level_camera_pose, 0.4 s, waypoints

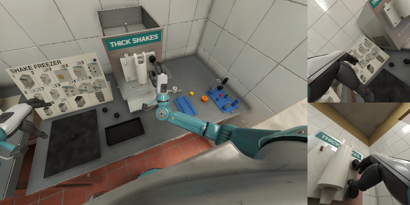R 0 371 458, -35 0 94, 32 -94 12, 35, tips 25 22 124, 24 72 125, 7 71 125. L -393 376 185, -6 95 31, 18 31 -93, 96, tips 15 12 123, 21 -106 124, 4 -106 125. Base. Camera 1344, 0 82 57, 100 0 0
R500593364465500594532406512035t500500500i500500500m500500500 L402594296494595531518531407096t500500500i500500500m500500500 B500500500

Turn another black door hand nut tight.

R504597366465500594532406512031t488503499 L402594296494595530518531407096
